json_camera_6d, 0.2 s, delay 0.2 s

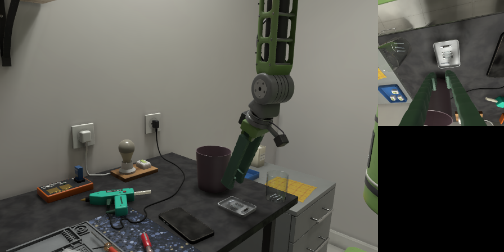R 136 158 918, -21 78 59, -75 26 -61, 25. Camera 441, 2 -97 -23
{"arm": {"position": [0.136, 0.158, 0.918], "rotation": [0.633, 0.565, -0.529, -0.746, 0.261, -0.613], "gripper": 0.025}}

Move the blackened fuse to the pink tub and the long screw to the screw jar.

{"arm": {"position": [0.132, 0.192, 0.925], "rotation": [0.633, 0.565, -0.529, -0.745, 0.261, -0.614], "gripper": 0.025}}
